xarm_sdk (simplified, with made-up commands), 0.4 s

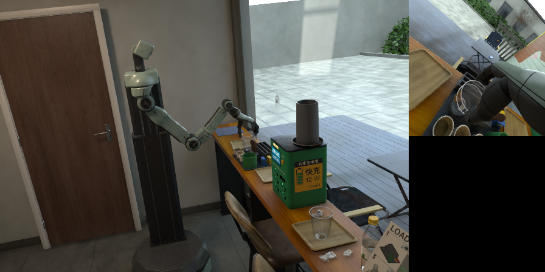R 40 651 158, 2 1 -100, 0 100 1, 83, tips 19 5 149, 30 107 150, 8 107 150, -14 48 80. Base. Camera 2159 26 881, -94 14 -31, 18 98 -11
arm.set_servo_cartesian([39.8, 650.6, 157.6, 179.3, 1.2, -179.8])
arm.set_gripper_position(614)
arm.move_thumb(19.4, 4.7, 148.9)
arm.move_index(30.3, 106.8, 150.1)
arm.move_middle(8.4, 107.2, 150.3)
arm.move_ring(-13.6, 48.2, 79.7)
base.move(0.0, 0.0, 0.0)

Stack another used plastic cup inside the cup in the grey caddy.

arm.set_gripper_position(490)
arm.move_thumb(19.4, 13.0, 148.8)
arm.move_index(30.8, 104.8, 150.1)
arm.move_middle(8.4, 103.2, 149.3)
arm.move_ring(-13.7, 48.2, 76.7)
